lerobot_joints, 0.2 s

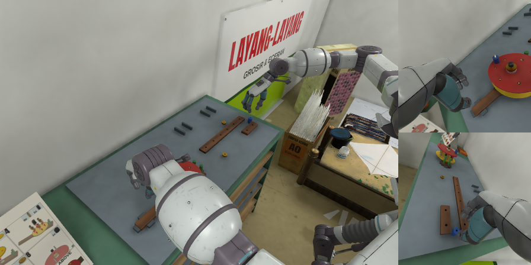R joints 104 82 -87 110 99 -47 -23, 639 -403 933, -1 0 -100, 71 71 0, 34, tips 21 31 153, 34 85 155, 9 85 154. L joints 107 61 -78 88 85 -57 0, 833 374 1002, -1 0 -100, -89 45 1, 34, tips 21 -31 153, 34 -85 154, 9 -86 154. Torso joints 443. Base. Camera 499 808 1677, 27 -73 -63, -92 -39 7
{"right_j1.pos": 104.1, "right_j2.pos": 81.6, "right_j3.pos": -87.0, "right_j4.pos": 110.0, "right_j5.pos": 98.8, "right_j6.pos": -46.8, "right_j7.pos": -22.6, "right_grip.pos": 28, "right_thumb_x.pos": 21.1, "right_thumb_y.pos": 30.8, "right_thumb_z.pos": 153.0, "right_index_x.pos": 33.5, "right_index_y.pos": 85.1, "right_index_z.pos": 154.6, "right_middle_x.pos": 8.8, "right_middle_y.pos": 85.0, "right_middle_z.pos": 154.3, "left_j1.pos": 106.8, "left_j2.pos": 60.9, "left_j3.pos": -78.1, "left_j4.pos": 88.4, "left_j5.pos": 85.1, "left_j6.pos": -56.5, "left_j7.pos": 0.2, "left_grip.pos": 28, "left_thumb_x.pos": 20.9, "left_thumb_y.pos": -31.0, "left_thumb_z.pos": 153.2, "left_index_x.pos": 33.9, "left_index_y.pos": -85.1, "left_index_z.pos": 154.2, "left_middle_x.pos": 9.1, "left_middle_y.pos": -85.6, "left_middle_z.pos": 154.4, "t1.pos": 442.5, "forward.pos": 0.0, "left.pos": 0.0, "turn_left.pos": 0.0}

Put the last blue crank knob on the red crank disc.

{"right_j1.pos": 105.0, "right_j2.pos": 81.2, "right_j3.pos": -91.8, "right_j4.pos": 109.2, "right_j5.pos": 98.3, "right_j6.pos": -43.2, "right_j7.pos": -23.7, "right_grip.pos": 28, "right_thumb_x.pos": 20.9, "right_thumb_y.pos": 30.8, "right_thumb_z.pos": 153.0, "right_index_x.pos": 33.5, "right_index_y.pos": 84.8, "right_index_z.pos": 154.6, "right_middle_x.pos": 8.8, "right_middle_y.pos": 85.3, "right_middle_z.pos": 154.3, "left_j1.pos": 106.8, "left_j2.pos": 60.9, "left_j3.pos": -78.1, "left_j4.pos": 88.4, "left_j5.pos": 85.2, "left_j6.pos": -56.5, "left_j7.pos": 0.2, "left_grip.pos": 28, "left_thumb_x.pos": 21.0, "left_thumb_y.pos": -31.1, "left_thumb_z.pos": 153.2, "left_index_x.pos": 33.8, "left_index_y.pos": -85.1, "left_index_z.pos": 154.2, "left_middle_x.pos": 9.0, "left_middle_y.pos": -86.1, "left_middle_z.pos": 154.3, "t1.pos": 442.6, "forward.pos": 0.1, "left.pos": 0.0, "turn_left.pos": 0.0}
